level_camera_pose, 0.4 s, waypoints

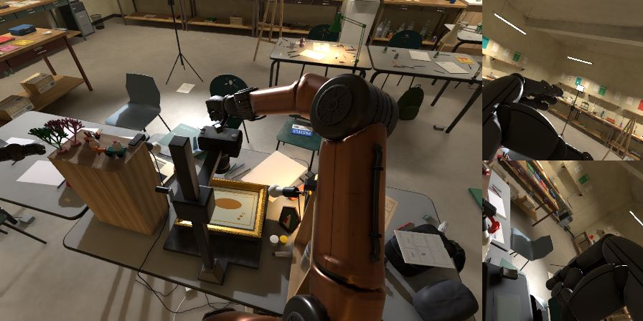R -96 455 651, -21 92 33, -64 -39 66, 0, tips 18 37 68, 15 39 104, 5 37 62, -8 34 56. L -268 156 216, 54 10 83, 76 38 -54, 81, tips 13 10 103, 18 -89 104, 3 -89 105, -11 -90 102. Camera 1893, 0 71 70, 100 0 0
R476614413479592533436461566000t500500500i500500500m500500500r500500500 L433539304554510583576538446081t500500500i500500500m500500500r500500500

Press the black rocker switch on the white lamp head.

R493616415494593536456466583000t500500499i500502501m500500501
